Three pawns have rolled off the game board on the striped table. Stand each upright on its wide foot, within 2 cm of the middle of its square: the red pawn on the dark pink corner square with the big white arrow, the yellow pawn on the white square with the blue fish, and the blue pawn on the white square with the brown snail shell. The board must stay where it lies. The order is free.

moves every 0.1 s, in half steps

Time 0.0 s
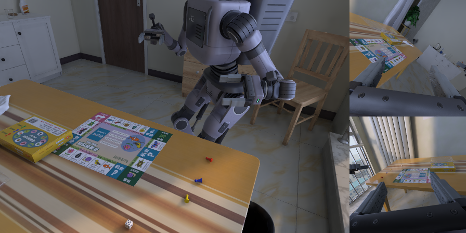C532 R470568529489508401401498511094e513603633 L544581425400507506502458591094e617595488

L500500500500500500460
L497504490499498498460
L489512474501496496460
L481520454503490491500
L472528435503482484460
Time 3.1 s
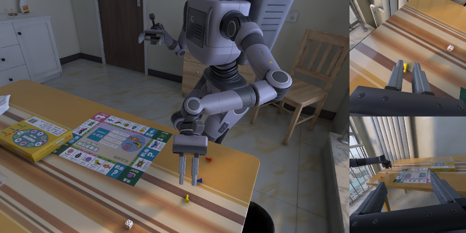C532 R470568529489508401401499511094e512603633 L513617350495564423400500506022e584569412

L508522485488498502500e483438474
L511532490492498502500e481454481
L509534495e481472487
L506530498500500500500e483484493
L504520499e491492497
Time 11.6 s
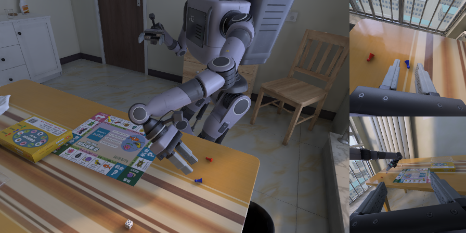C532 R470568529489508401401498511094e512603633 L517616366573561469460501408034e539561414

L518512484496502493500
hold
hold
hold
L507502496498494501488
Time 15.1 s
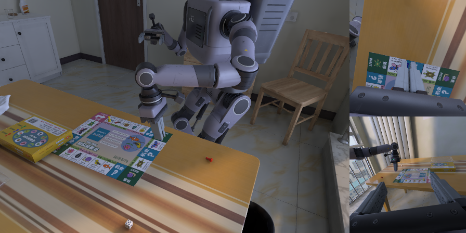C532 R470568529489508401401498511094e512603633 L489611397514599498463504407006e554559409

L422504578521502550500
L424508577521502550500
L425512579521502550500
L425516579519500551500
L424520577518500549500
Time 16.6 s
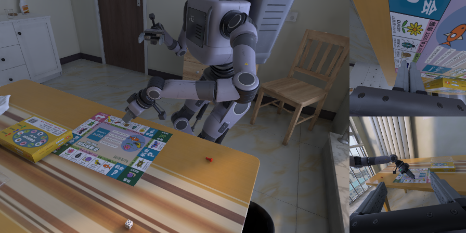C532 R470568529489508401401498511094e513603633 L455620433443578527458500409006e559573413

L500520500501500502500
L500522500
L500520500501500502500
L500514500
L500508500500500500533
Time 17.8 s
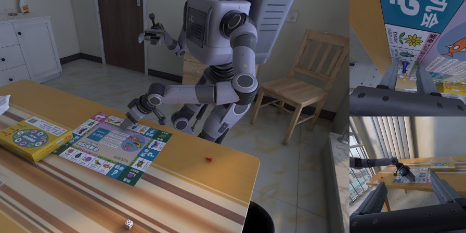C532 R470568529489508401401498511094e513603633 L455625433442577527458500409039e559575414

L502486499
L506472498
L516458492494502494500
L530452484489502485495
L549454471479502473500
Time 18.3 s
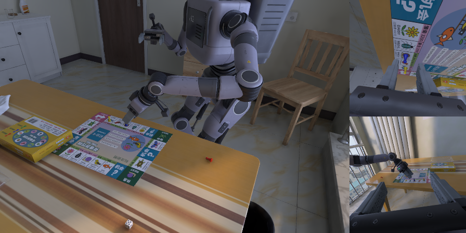C532 R470568529489508401401498511094e513603633 L460616430448582523457498410039e561570412

L569464460472504465500
L580474455468506460500
L582482454467506456500
L582488454466506454500
L584492454468506454500
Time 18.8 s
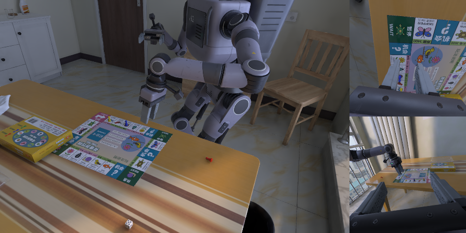C532 R470568529489508401401498511094e513603633 L480611418482598496451488414034e562561408

L586496453470506453500
L586500453470506453500
L586502453472506452500
L585504451472506452500
L585506451474506452500
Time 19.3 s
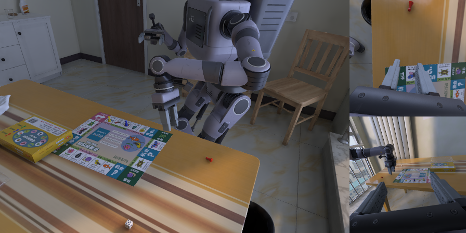C532 R470568529489508401401498511094e513603633 L502610406522593470442488420034e562558407

L583510452474504452500
L584514454476504451500e497492499
L584516454476504453500e492472494
L578516455479502456500e494470494
L569518460482500464500e492480496
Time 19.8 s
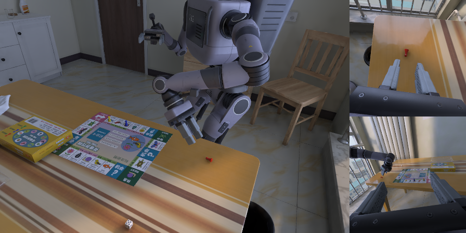C532 R470568529489508401401498511094e513603633 L523614394555569452437497423034e561554406

L554520472487500473500e491490499
L538518481491500480500e494498500
L520510491e496506501
hold
hold
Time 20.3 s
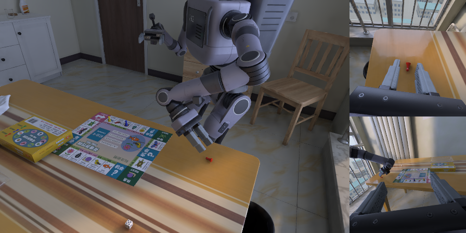C532 R470568529489508401401498511094e513603633 L530617390563559449436500423034e560554406

hold
L506502492500500500488
L511506484498500501500
L513518483
L509528489498500501500
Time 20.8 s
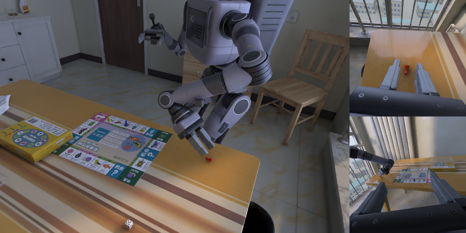C532 R470568529489508401401498511094e513603633 L532619387562558448437499423032e562554406

L504528494
L503522497
L502516499
L502510499
L500504500
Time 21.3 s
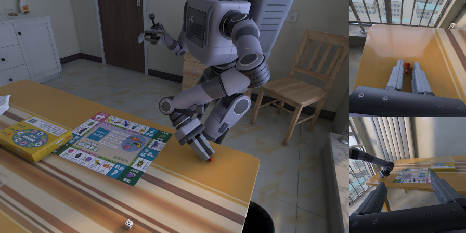C532 R470568529489508401401498511094e513603633 L532624387562558448436499423022e561556407

hold
L498500501500500500478
hold
L500500500
hold
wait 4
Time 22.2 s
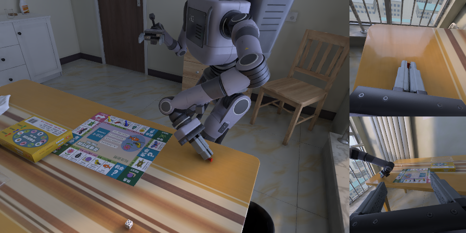C532 R470568529489508401401498511094e513603633 L532624387562558448436499423006e561556407

L498488501
L492478502501500502500
L473468513505500509500
L454464526512500517500
L429462540519500525500
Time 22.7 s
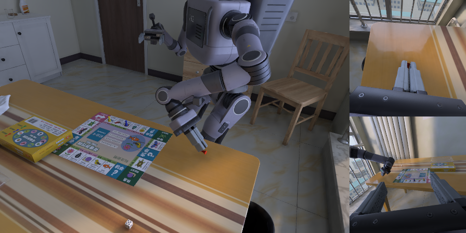C532 R470568529489508401401498511094e513603633 L527618390558564450436498423006e561553406

L409466551521498533500
L397474557525498538500
L395480558526498540500
L395484558528498539500
L395488560528498539500
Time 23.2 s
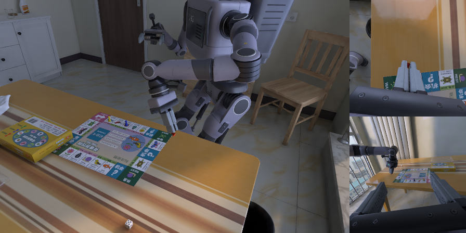C532 R470568529489508401401498511094e513603633 L502611404534589468438495421006e554552407

L393492560528498539500
L393496560528498539500e469502508
L393500558528498541500
L393502558528498541500
L393506558528498539500
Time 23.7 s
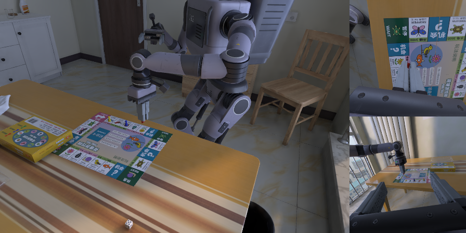C532 R470568529489508401401498511094e513603633 L471610421497600496442494419006e546554409

L393510558530498539500
L393512558530498539500
L395516558530498539500
L395520558527498537500
L397526557526498536500
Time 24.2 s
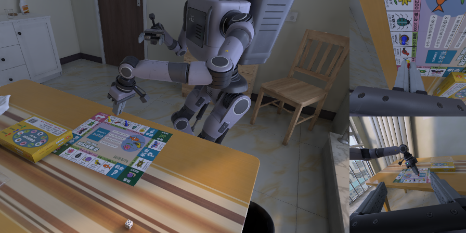C532 R470568529489508401401498511094e513603633 L444614437464591521444498417006e537562415

L406530552523498532500
L419532543520498529500
L439530533515500520500
L457526523511500513500
L478516509
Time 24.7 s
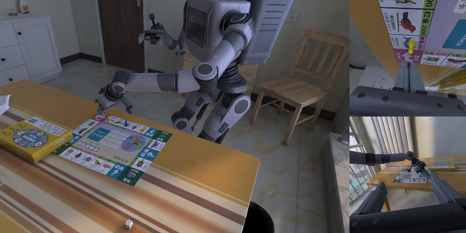C532 R470568529489508401401498511094e513603633 L426620447448578535445500417006e528570424

L494508502
hold
L500502500500500500500
hold
L501502502
L503508501
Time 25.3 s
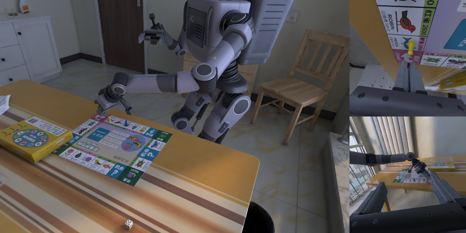C532 R470568529489508401401498511094e513603633 L426621447448578535445500417006e528571425

L503514501
L501516502
L501514502499500503500
L501512502
L502508499500500500520
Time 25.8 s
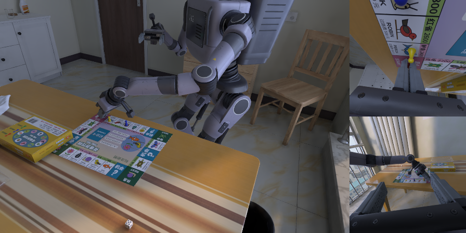C532 R470568529489508401401498511094e513603633 L426624447447578534445499417006e528573426

hold
hold
L500504500
hold
hold
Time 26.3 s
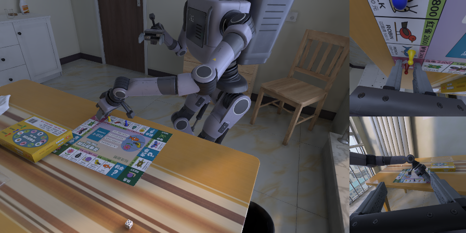C532 R470568529489508401401498511094e513603633 L427625447447578535445500417026e528573426

hold
L500500500
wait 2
L502490499
L504480499
L507464496
L512454492500500500534
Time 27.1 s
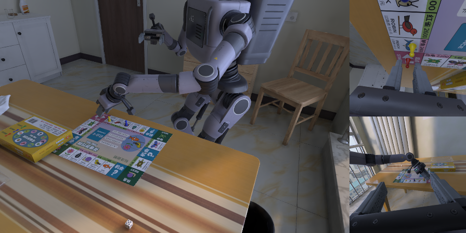C532 R470568529489508401401498511094e513603633 L428620447447578534445500417026e529571424

L522446484
L533446479
L538452475
L537460477
L528468482
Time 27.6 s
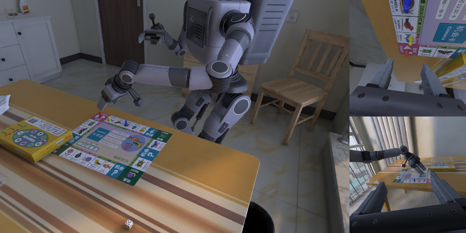C532 R470568529489508401401498511094e513603633 L436607441447578534445499416060e537566417

L519478487
L511488494
L504496499
hold
hold
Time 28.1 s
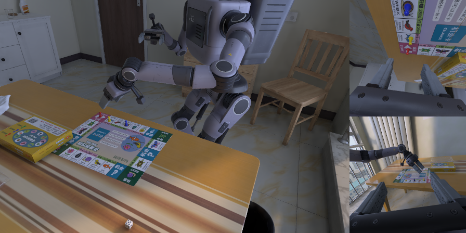C532 R470568529489508401401498511094e513603633 L438605440447578534445499416060e540565415

hold
hold
hold
hold
hold
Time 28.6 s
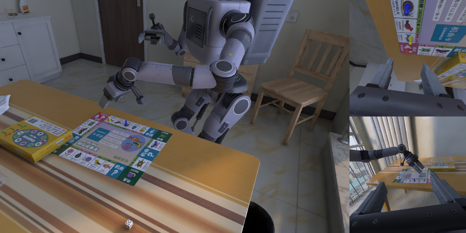C532 R470568529489508401401498511094e513603633 L438605440447578534445499417060e540565415

done
